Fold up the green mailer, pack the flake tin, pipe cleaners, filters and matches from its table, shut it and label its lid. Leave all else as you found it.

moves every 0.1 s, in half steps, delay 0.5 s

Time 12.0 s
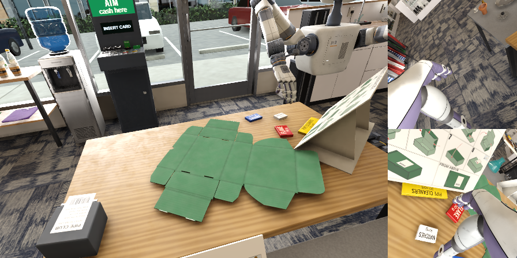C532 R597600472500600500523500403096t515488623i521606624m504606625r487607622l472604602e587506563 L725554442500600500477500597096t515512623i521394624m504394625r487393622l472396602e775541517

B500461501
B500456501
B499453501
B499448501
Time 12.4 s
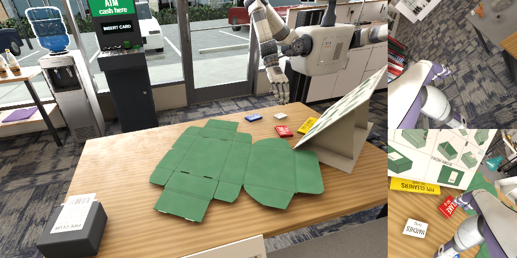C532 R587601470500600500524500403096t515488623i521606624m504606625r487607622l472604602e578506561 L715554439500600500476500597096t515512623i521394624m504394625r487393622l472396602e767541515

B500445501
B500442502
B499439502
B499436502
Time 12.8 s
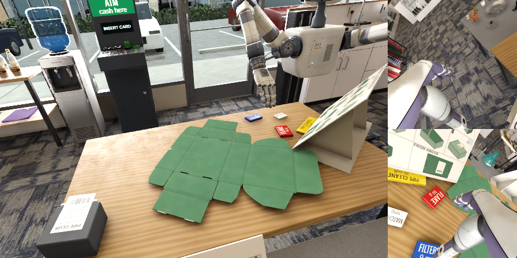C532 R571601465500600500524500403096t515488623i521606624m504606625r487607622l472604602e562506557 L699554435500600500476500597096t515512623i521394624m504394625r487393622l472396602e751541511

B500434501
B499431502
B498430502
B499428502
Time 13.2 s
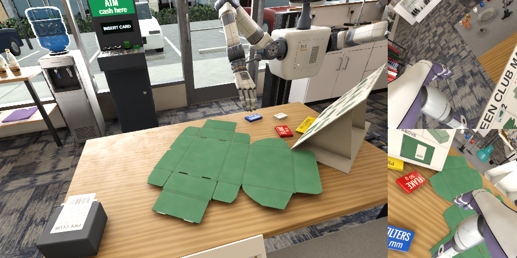C532 R548601459500600500524500403096t515488623i521606624m504606625r487607622l472604602e539506551 L676554430500600500476500597096t515512623i521394624m504394625r487393622l472396602e729541506

B499427502
B499426502
B499424502
B498424502
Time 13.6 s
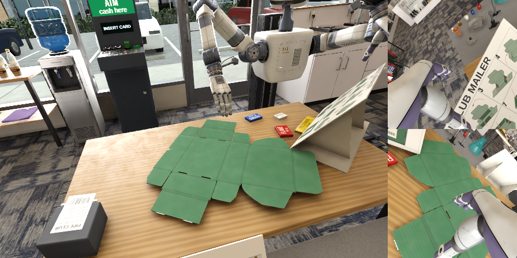C532 R520601452500600500525500403096t515488623i521606624m504606625r487607622l472604602e512506544 L648554423500600500475500597096t515512623i521394624m504394625r487393622l472396602e701540500

B498424502
B498424502
B498424502
B498425502
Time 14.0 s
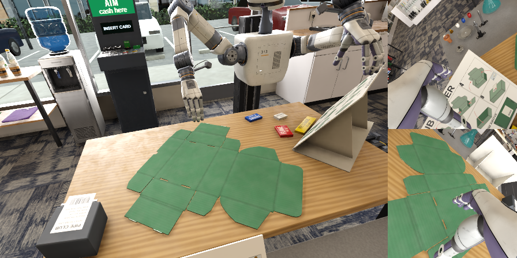C532 R490601444500600500525500403096t515488623i521606624m504606625r487607622l472604602e482507536 L618554416500600500475500597096t515512623i521394624m504394625r487393622l472396602e671541493

B498425502
B498427502
B497428502
B497431502
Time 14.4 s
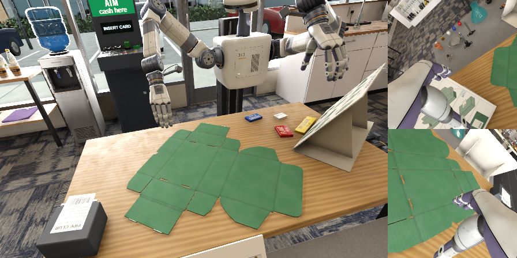C532 R459601436500600500526500403096t515488623i521606624m504606625r487607622l472604602e450507527 L588554409500600500474500597096t515512623i521394624m504394625r487393622l472396602e640540486

B498433502
B498435502
B498438501
B498440501
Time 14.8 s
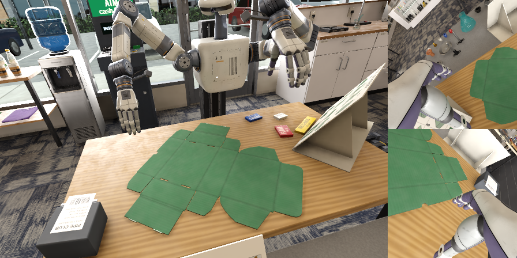C532 R429601428500600500527500404096t515488623i521606624m504606625r487607622l472604602e419507519 L557554402500600500473500596096t515512623i521394624m504394625r487393622l472396602e609541479

B497444502
B497448502
B498451501
B499455501
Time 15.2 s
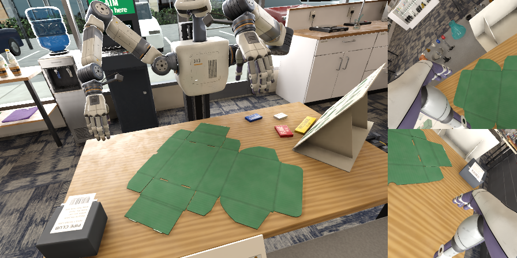C532 R402601421500600500527500404096t515488623i521606624m504606625r487607622l472604602e391507512 L531554395500600500473500596096t515512623i521394624m504394625r487393622l472396602e582540473

B498458501
B498463501
B499467501
B499471501
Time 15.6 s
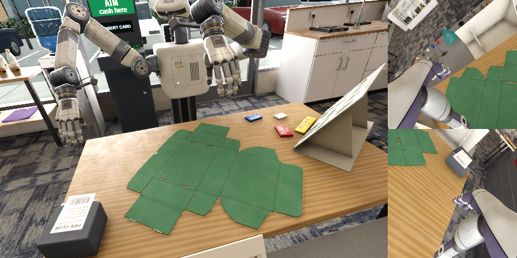C532 R379601415500600500528500404096t515488623i521606624m504606625r487607622l472604602e367507506 L508554390500600500472500596096t515512623i521394624m504394625r487393622l472396602e558541467

B498476501
B499481500
B500486500
B499491500
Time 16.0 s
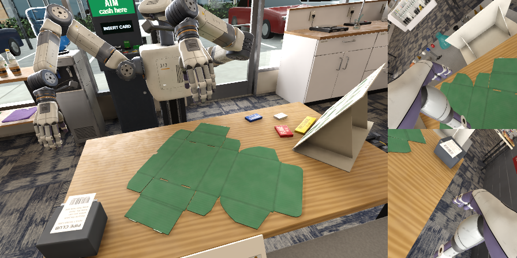C532 R363601411500600500528500404096t515488623i521606624m504606625r487607622l472604602e350507501 L491554386500600500472500596096t515512623i521394624m504394625r487393622l472396602e541541463

B499495500
hold
hold
hold
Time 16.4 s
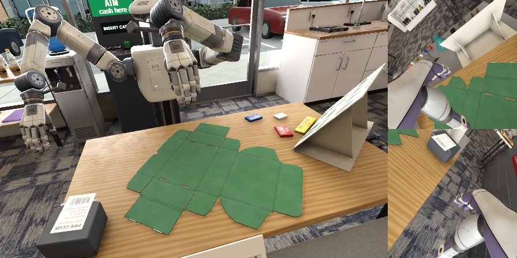C532 R353601408500600500528500404096t515488623i521606624m504606625r487607622l472604602e340507498 L482554384500600500472500596096t515512623i521394624m504394625r487393622l472396602e530541461

hold
hold
hold
R501500498
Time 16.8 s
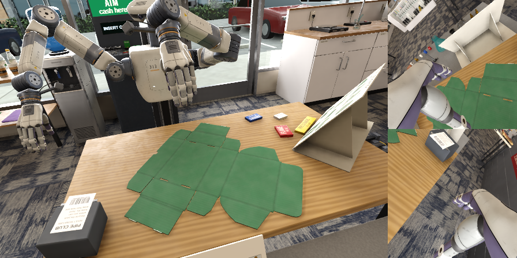C532 R352601408500600500528500404096t515488623i521606624m504606625r487607622l472604602e337507498 L481554384500600500472500596096t515512623i521394624m504394625r487393622l472396602e528540460

R504500495496498499500
R511498489491496494500
R520496482486494492500
R527494474482492491500e476526501
R535492467477490489500e470536499
R540488458472490484500e461548500
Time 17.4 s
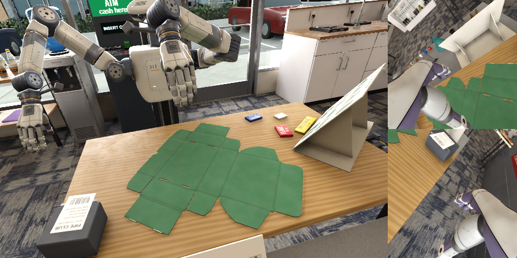C532 R352601408500600500528500404096t515488623i521606624m504606625r487607622l472604602e337506498 L481554383500600500472500596096t515512623i521394624m504394625r487393622l472396602e528541460

R545482453467492485500e456560497
R546476449463494485500e454568497
R551468447459494484500
R552464445459498484500e455588484
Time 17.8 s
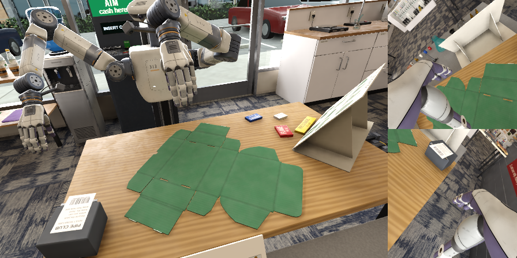C532 R356600404505599491532489406096t515488623i521606624m504606625r487607622l472604602e333511499 L481554384500600500472500596096t515512623i521394624m504394625r487393622l472396602e528541460

R554460446460502486500e460594476
R554458446462504487500e468600466
R557456449465506490500e476606458
R560456453471508493500e487606447
